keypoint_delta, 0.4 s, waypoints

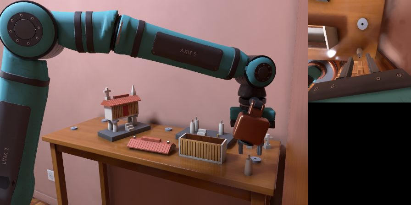R 263 274 621, 0 100 0, 97 0 -26, 38. Camera 349, -1 20 98, 100 4 0

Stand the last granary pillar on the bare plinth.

R500556500
